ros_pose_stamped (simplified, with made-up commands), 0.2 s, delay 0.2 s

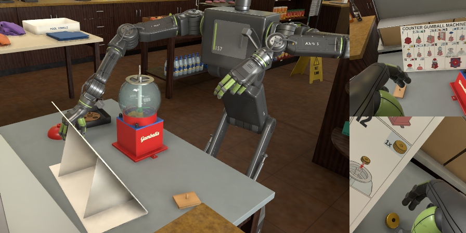R 631 -383 61, -1 -1 -100, 94 -34 0, 40, tips 15 20 124, 24 74 125, 6 74 125, -10 40 66, -21 39 60. L 379 146 341, -1 -51 -86, -100 0 1, 70, tips 15 -5 125, 24 -89 125, 6 -89 125, -10 -41 66, -21 -39 60. Base. Camera 1319 616 722, -73 -53 -43, -60 80 5
right_pose: {position: {x: 0.6314, y: -0.3827, z: 0.0606}, orientation: {x: 0.819, y: 0.574, z: -0.005, w: 0.002}}
right_gripper: {position: 0.0396}
right_thumb: {thumb_x: 0.0149, thumb_y: 0.0196, thumb_z: 0.1241}
right_index: {index_x: 0.0242, index_y: 0.0744, index_z: 0.1254}
right_middle: {middle_x: 0.0063, middle_y: 0.0739, middle_z: 0.1251}
right_ring: {ring_x: -0.0099, ring_y: 0.0401, ring_z: 0.0658}
right_little: {little_x: -0.0214, little_y: 0.0388, little_z: 0.0599}
left_pose: {position: {x: 0.3793, y: 0.1458, z: 0.3413}, orientation: {x: 0.682, y: -0.682, z: 0.182, w: 0.189}}
left_gripper: {position: 0.0696}
left_thumb: {thumb_x: 0.0151, thumb_y: -0.0045, thumb_z: 0.1246}
left_index: {index_x: 0.0238, index_y: -0.0888, index_z: 0.1253}
left_middle: {middle_x: 0.0060, middle_y: -0.0895, middle_z: 0.1251}
left_ring: {ring_x: -0.0098, ring_y: -0.0406, ring_z: 0.0664}
left_little: {little_x: -0.0210, little_y: -0.0389, little_z: 0.0595}
base: {forward: 0.0000, left: 0.0000, turn_left: 0.000}

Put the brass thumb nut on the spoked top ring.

right_pose: {position: {x: 0.6324, y: -0.3828, z: 0.0210}, orientation: {x: 0.816, y: 0.578, z: -0.005, w: 0.001}}
right_gripper: {position: 0.0397}
right_thumb: {thumb_x: 0.0154, thumb_y: 0.0195, thumb_z: 0.1241}
right_middle: {middle_x: 0.0062, middle_y: 0.0732, middle_z: 0.1250}
right_ring: {ring_x: -0.0099, ring_y: 0.0400, ring_z: 0.0657}
right_little: {little_x: -0.0212, little_y: 0.0388, little_z: 0.0600}
left_pose: {position: {x: 0.3796, y: 0.1457, z: 0.3411}, orientation: {x: 0.682, y: -0.682, z: 0.183, w: 0.188}}
left_gripper: {position: 0.0694}
left_thumb: {thumb_x: 0.0153, thumb_y: -0.0047, thumb_z: 0.1246}
left_index: {index_x: 0.0234, index_y: -0.0878, index_z: 0.1254}
left_middle: {middle_x: 0.0060, middle_y: -0.0897, middle_z: 0.1251}
left_ring: {ring_x: -0.0098, ring_y: -0.0407, ring_z: 0.0664}
left_little: {little_x: -0.0216, little_y: -0.0386, little_z: 0.0596}
base: {forward: -0.0001, left: 0.0001, turn_left: 0.000}
